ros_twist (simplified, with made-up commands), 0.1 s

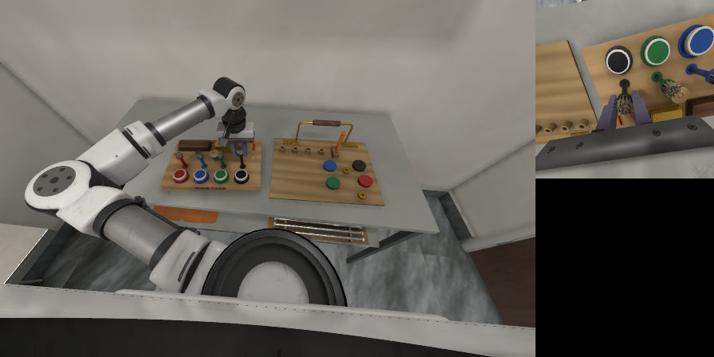R 669 133 115, 0 0 -100, -6 100 0, 25. Base. Head 4 56. Camera 241 5 597, 56 4 -83, 7 -100 0

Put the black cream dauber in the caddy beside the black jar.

twist: {linear: {x: -0.002, y: -0.002, z: -0.026}, angular: {x: 0.00, y: 0.00, z: 0.00}}
gripper: {position: 0.021}
cmd_vel: {linear: {x: 0.000, y: 0.000}, angular: {z: 0.00}}
head: {pan: 0.00, tilt: 0.00}
